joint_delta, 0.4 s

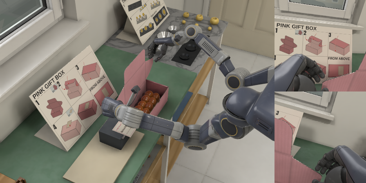R joints -15 60 14 51 20 -63 -8, 718 15 189, 9 46 -88, 94 26 23, 19, tips 15 28 124, 21 61 126, 4 62 125, -12 63 122, -28 65 109. L joints 1 36 47 96 25 -83 0, 577 355 184, 48 -55 -69, -83 -53 -15, 21, tips 15 -28 124, 21 -64 125, 4 -63 125, -12 -61 122, -27 -65 109. Torso joints 531. Camera -306 964 1212, 57 -47 -67, -64 -77 0

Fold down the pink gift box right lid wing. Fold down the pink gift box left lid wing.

R493486499494501521498485t500507500i500489500m500492500r500491500l500492500 L475478502499504532506487t499494500i500508500m500508500r500510500l500508500
